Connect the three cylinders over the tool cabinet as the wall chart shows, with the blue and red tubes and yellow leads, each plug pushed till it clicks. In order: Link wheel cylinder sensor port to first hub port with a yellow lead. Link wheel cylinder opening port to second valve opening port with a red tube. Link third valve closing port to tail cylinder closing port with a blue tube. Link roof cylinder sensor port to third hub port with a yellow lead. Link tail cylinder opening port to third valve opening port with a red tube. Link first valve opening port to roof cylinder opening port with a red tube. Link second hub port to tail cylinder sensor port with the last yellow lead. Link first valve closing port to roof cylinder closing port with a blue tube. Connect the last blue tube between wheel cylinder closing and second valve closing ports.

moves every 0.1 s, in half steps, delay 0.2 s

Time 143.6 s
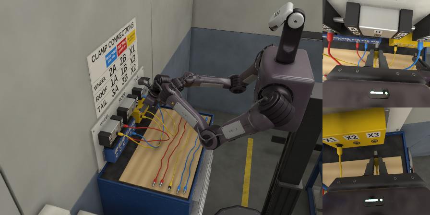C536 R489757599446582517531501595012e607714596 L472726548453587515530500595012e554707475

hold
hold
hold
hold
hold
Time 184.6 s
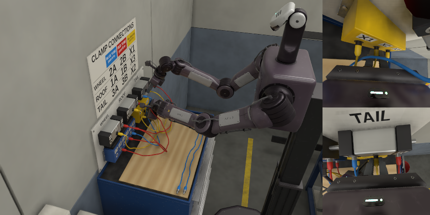C536 R479728598454587515530500595021e587710577 L476757589461562568524436573020e548697482

R516492491 L513492488
R523490488 L522490485
R535486486 L540488475e496522458
R545484484 L559486470e501532439
R555488482 L581484465e511540431
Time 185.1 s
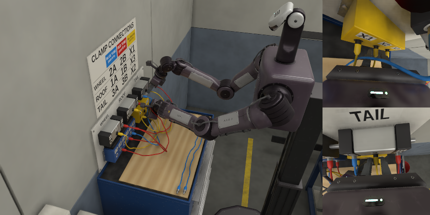C536 R481727598453587515530500595024e589712576 L478757588460562567524436573024e548699478

R559490481 L598484465e521542433
R560492484 L605484466500498500500e525536438
R559494485500502500500 L603484467e525530445
R557500486500504500500 L594488460498496501500e522524448
R555506486500508500500 L577492450494492500500e520516449
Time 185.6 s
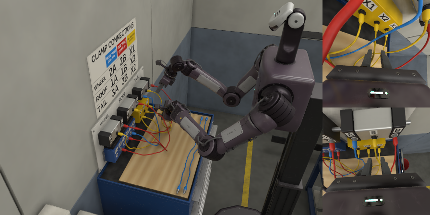C536 R495724593453587515530500595024e597719569 L500753579460563567523436573024e552710458

R554516489500514500500 L551496428488484503500e515510446
R553528492500522500500 L526500410484478504500e510502444
R552536494500526500500 L510504397482474503500e508496445
R552538496500526500500 L502506392479470502500e505492448
R552538496500528500500 L499508390477468503500e505492453
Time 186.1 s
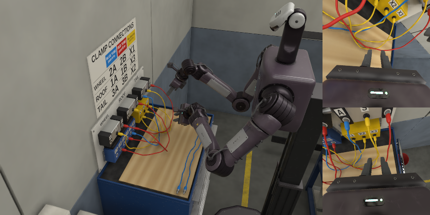C536 R510728591454587520541500591024e610725567 L517751563452567557515442580024e557714442

R552538496500528500500 L499506390477470501500e506492457
R552540496500528500500 L498506389478470498500
R552540496499528498500 L497506391478468498500
R552536496499528498500 L498508393480468497500
R550536495500528500500 L499508395481468495500
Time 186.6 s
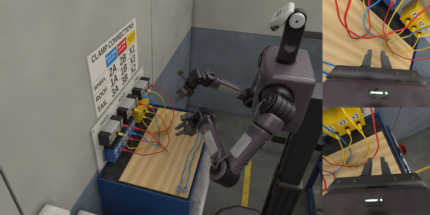C536 R524739590461586532563500577024e627726580 L518753533440575528492460591024e559711428

R546534497500530500500 L499510401481466495500
R543530500498532501500 L501514411483464496500
R541528501498532501500 L499514418488462496500
R541528501500532500500 L498514421490462496500
R541528501500534500500 L500516420489464494500
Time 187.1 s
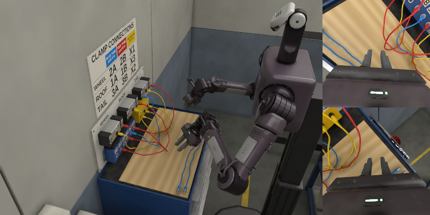C536 R536748589472587541583500556024e636723591 L518755506440580496462476590024e564711419

R539528501500534500500 L500516420489464494500
R540528499499532498500 L501514422491464493500
R540526499500534500500 L503514421491462493500
R541526501500534500500 L503516421491462493500
R539526501500532500500e506504493 L502514424493464492500
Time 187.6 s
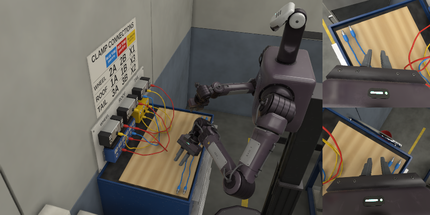C536 R547756589486587548596500528024e638720596 L518760484451581469432487573024e570712415

R539526500500532500500e507504491 L502514426494466490500
R537524500500530500500 L502512430494468491500
R528518500500522500500 L502508447495476493500e520510501
R517512500500514500500 L503504469497486497500
R509504501 L503502486497492499500
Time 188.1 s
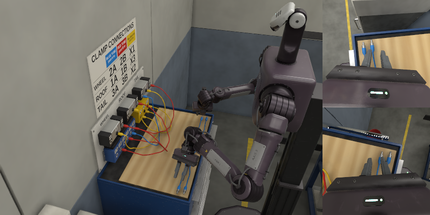C536 R557764590501587550600500497024e641720596 L518764464472582450411498546024e577713412

R504500500
hold
hold
R503502503500506500500 L497508497
R502506506499510498500 L493514494
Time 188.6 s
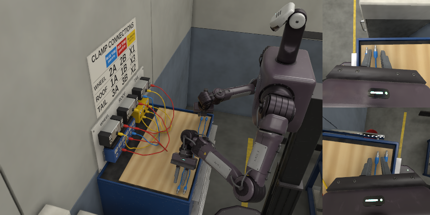C536 R559765590504587550600500491024e641720596 L518765460477582447408500540024e578714412

R500508506499512498500 L496510495
R503508507500512500500 L499504498
R504510505501512502500 L503506501
R503512501500512500500 L504510500
R502518499500514500500 L503518501
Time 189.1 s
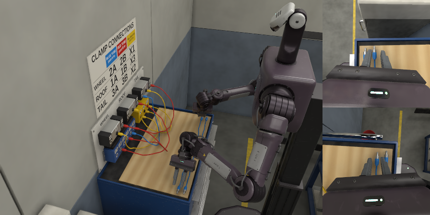C536 R560767591509587549598499482024e640721595 L516767459477582447408500540024e578715413

R502522499500516500500 L502524499
R502522499500512500500 L502522499
R502518499 L502516499503500501500
R502510499 L502508499
hold
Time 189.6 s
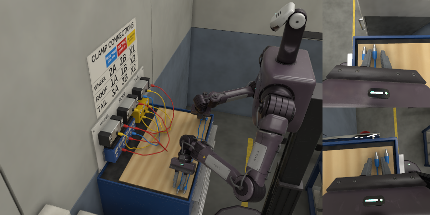C536 R560772591516587548595499470024e637722593 L517772459477582447408500540024e579715413

hold
R502504499500500500476 L502504499500500500476
hold
hold
hold
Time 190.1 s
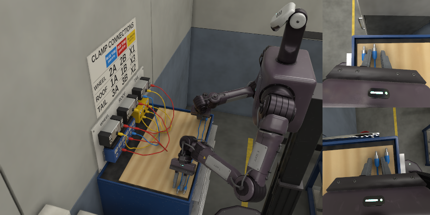C536 R560773591515586548595500469024e637722593 L517773459477582448408499540024e579715414

hold
hold
hold
hold
R500496500498494501500 L499496503500506500500
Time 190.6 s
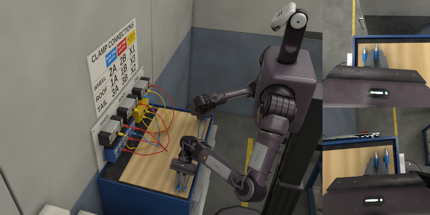C536 R560773591516586548595500469013e637722593 L517773459477582447408500540012e579715414

R496488495498488501500 L498488505500512500500
R488470486500480500500 L496474510500518500500
R479454474500472500500 L495466515500526500500
R461444462500468500500 L486466519500532500500
R447442448500464500500 L478472520500534500500
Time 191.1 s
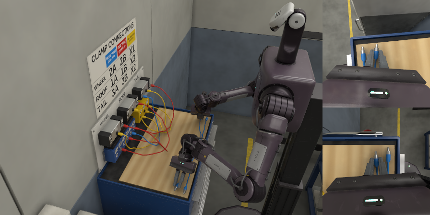C536 R557769589510587549598500481013e637721594 L516770461472582450413500549012e579714412

R437440441500464500500 L470476523501534502500
R435442440500464500500 L470480523501534502500
R432442439500464500500 L471478525500534500500
R435442440500462500500 L473478524500534500500
R437440441498462501500 L473478524500534500500
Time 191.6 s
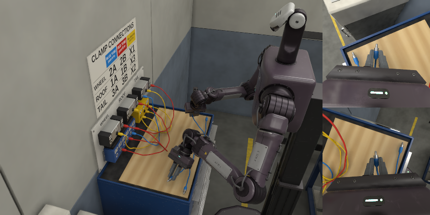C536 R541753575493587549599499514013e625722591 L508763467457582462433500575012e578712410

R437440439499464503500 L474478526500534500500
R435444440501464502500 L471480525501534502500
R433450441500462500500 L471484525501536502500
R430456440498462501500 L471490525500536500500
R430460440498462501500 L468492523500534500500
